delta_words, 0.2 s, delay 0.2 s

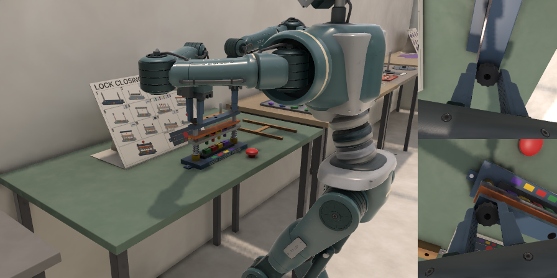R 92 344 1353, 0 100 0, -3 0 -100, 28. L -46 342 1186, 0 100 0, 78 0 -62, 29. Base. Camera 502, 0 33 94, 100 0 0

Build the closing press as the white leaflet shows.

R cw 21 close 28 L right 0 cw 23 close 29 B500500500
